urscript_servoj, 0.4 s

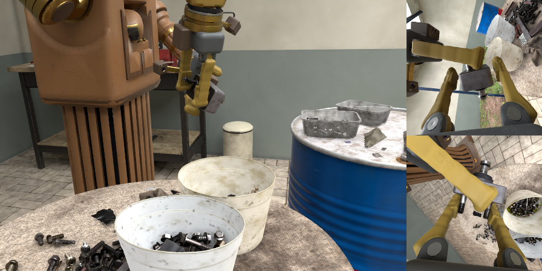R joints 133 -12 -36 105 42 -65 83, 394 -330 210, -24 20 -95, 67 -68 -31, 50. L joints 44 -7 107 88 8 24 -29, 408 -308 207, 37 -93 -9, -49 -11 -86, 72. Torso joints 519. Camera 586 -950 341, -26 91 -32, 97 26 -3
servoj([2.3260, -0.2024, -0.6285, 1.8385, 0.7303, -1.1367, 1.4432]) # right
rq_move(127) # right
servoj([0.7709, -0.1200, 1.8616, 1.5373, 0.1448, 0.4141, -0.5023]) # left
rq_move(71) # left
set_torso([0.519])

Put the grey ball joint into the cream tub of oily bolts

servoj([2.3353, -0.1986, -0.6274, 1.8429, 0.7342, -1.1361, 1.4360]) # right
rq_move(158) # right
servoj([0.7582, -0.0848, 1.8625, 1.5931, 0.1400, 0.4348, -0.4995]) # left
